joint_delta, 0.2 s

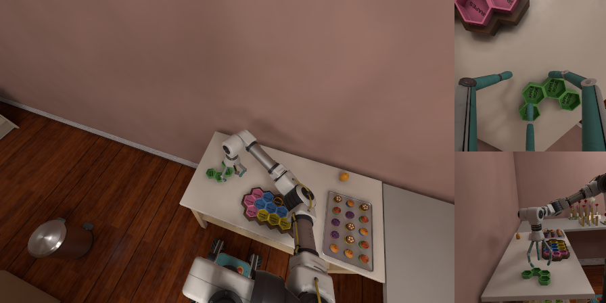R joints 67 -2 -71 66 -120 97 144, 516 168 52, -2 -1 -100, -14 99 -1, 87, tips 0 -50 200, 43 25 200, -43 25 199. Torso joints 377. Base. Camera 63 21 1087, 48 18 -86, 35 -94 0

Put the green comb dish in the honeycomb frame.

R504452511417476475565501t500500500i500500500m500500500 B500500500
